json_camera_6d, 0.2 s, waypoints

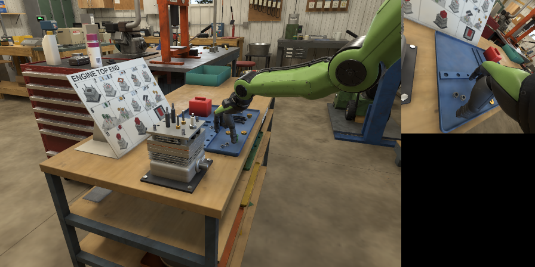R 86 4 883, 6 90 44, -51 -35 79, 57, tips 15 -1 124, 15 97 125, 6 44 74, -10 40 66. Base. Camera 1240, -1 -91 -42
{"arm": {"position": [0.086, 0.004, 0.883], "rotation": [-0.861, 0.270, -0.431, -0.505, -0.350, 0.789], "gripper": 0.057, "thumb": [0.015, -0.001, 0.124], "index": [0.015, 0.097, 0.125], "middle": [0.006, 0.044, 0.074], "ring": [-0.010, 0.040, 0.066]}, "base": [0.000, 0.000, 0.000]}

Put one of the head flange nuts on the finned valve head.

{"arm": {"position": [0.080, 0.026, 0.884], "rotation": [-0.868, 0.224, -0.443, -0.497, -0.399, 0.771], "gripper": 0.042, "thumb": [0.015, 0.009, 0.117], "index": [0.015, 0.084, 0.116], "middle": [0.006, 0.043, 0.074], "ring": [-0.010, 0.040, 0.066]}, "base": [0.000, 0.000, 0.000]}
